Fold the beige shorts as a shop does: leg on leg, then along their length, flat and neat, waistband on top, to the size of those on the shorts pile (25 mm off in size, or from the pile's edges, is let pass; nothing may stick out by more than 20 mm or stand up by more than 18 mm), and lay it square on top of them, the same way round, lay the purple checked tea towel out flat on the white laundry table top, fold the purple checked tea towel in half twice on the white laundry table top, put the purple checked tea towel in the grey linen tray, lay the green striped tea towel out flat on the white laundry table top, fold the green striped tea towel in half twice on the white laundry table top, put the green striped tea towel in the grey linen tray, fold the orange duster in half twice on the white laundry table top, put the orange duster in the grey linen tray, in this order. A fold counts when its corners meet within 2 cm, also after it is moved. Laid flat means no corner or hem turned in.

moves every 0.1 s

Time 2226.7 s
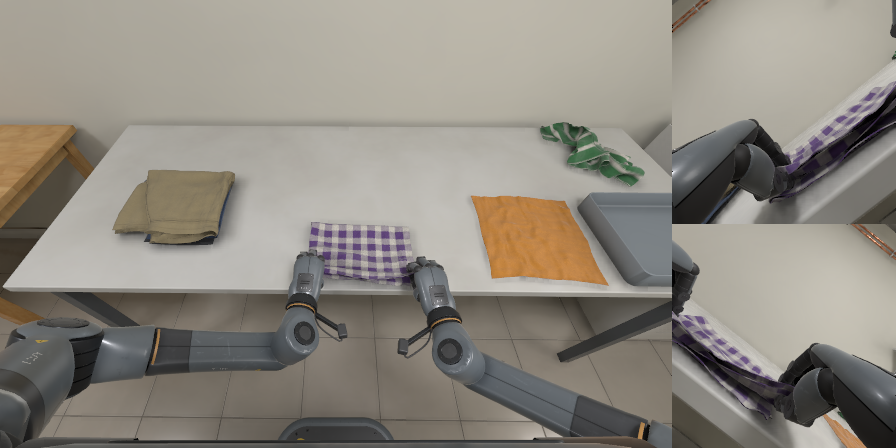C552 R546657337496574568496432573000t517541622i524556624m506556624r487551621e611599237 L490661345506573568494568427000t515463624i524450625m506450625r487452621e408603276 E500552

R489478522
R490482522
R492487518e497503513
R496493510
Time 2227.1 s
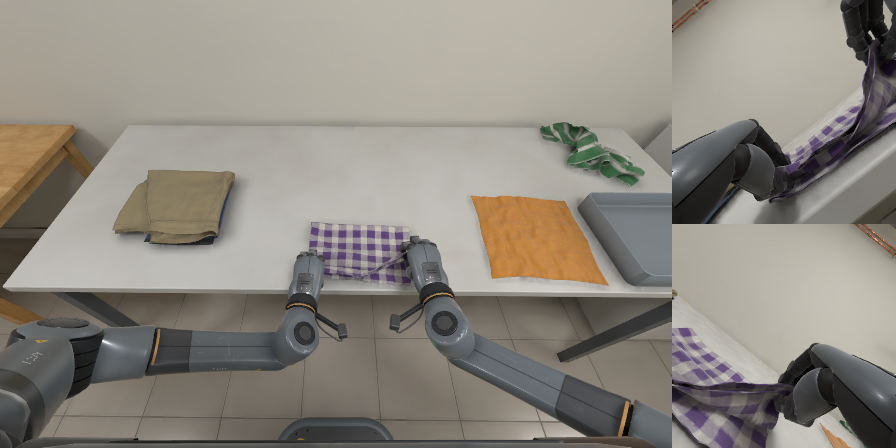C552 R542649346496574568496432574000t517541622i524556624m506556624r487551621e610600241 L490661345506573568494568427000t515463624i524450625m506450625r487452621e408603276 E500552

hold
hold
hold
hold
R501501500501500500500 L499498501501500500500
